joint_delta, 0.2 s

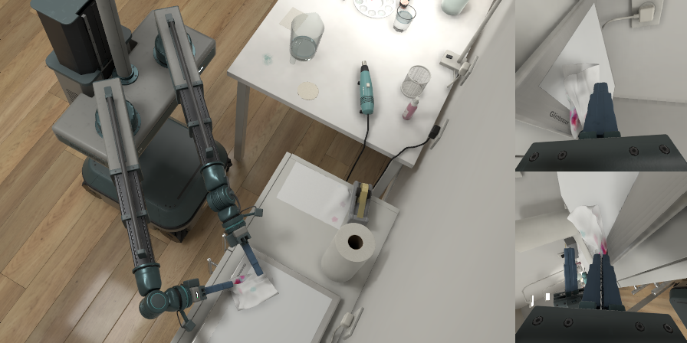R joints 45 121 121 63 -96 -164, 639 -456 847, 55 70 -45, -52 -14 -84, 2. L joints -44 114 118 -35 -23 -53, 700 -384 880, 82 -48 -32, 27 -17 95, 0. Torso joints 467. Camera 811 -786 2423, -16 40 -90, 87 49 6

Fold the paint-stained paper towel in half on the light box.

R500500500499500499498 L519522522649516342501
